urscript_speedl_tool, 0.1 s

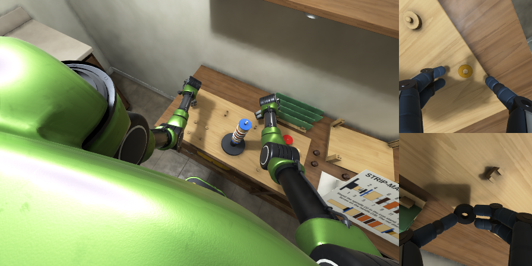R 411 846 492, -4 99 13, -97 0 -26, 23, tips 0 -20 129, 12 20 130, -12 20 130. L -60 859 634, 0 100 0, -34 0 94, 67, tips 0 43 146, 12 -41 147, -12 -42 147. Base. Camera 908, 0 92 40, 100 0 0

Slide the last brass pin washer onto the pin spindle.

speedl(in_tool([-0.006, 0.000, -0.045, 0.00, 0.00, 0.00]), a=5) # right
rq_move(237) # right
set_thumb([0.000, 0.000, 0.000]) # right
set_index([0.000, 0.000, 0.000]) # right
set_middle([0.000, 0.000, 0.000]) # right
speedl(in_tool([0.001, -0.002, -0.006, 0.00, 0.00, 0.00]), a=5) # left
rq_move(119) # left
set_thumb([0.000, 0.000, 0.000]) # left
set_index([0.000, 0.000, 0.000]) # left
set_middle([0.000, 0.000, 0.000]) # left
set_base([0.000, 0.000, 0.00])
